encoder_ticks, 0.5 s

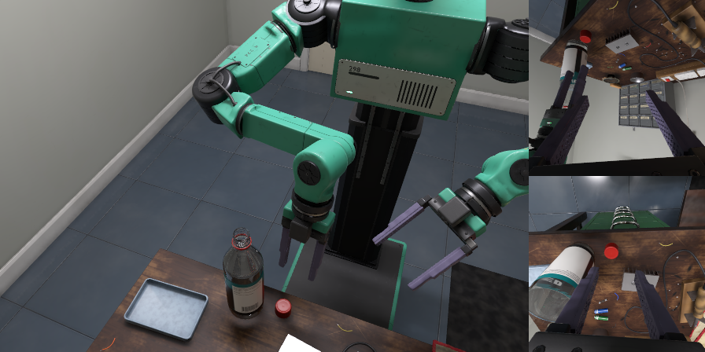R joints 61 35 -77 114 55 -94 81, 466 -73 895, 20 -3 -98, 13 99 -1, 50. L joints 97 80 -129 141 20 -23 62, 450 89 982, 58 -57 -58, 64 76 -11, 80. Torso joints 773. Camera 878 26 1540, -67 -27 -70, -37 93 0
2741,2446,1172,3340,2674,982,2973,50,3155,2961,586,3648,2281,1788,2751,80,773

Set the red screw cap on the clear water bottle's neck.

2716,2449,1123,3313,2614,1046,2983,50,2744,2964,901,3491,1741,1988,3119,80,774
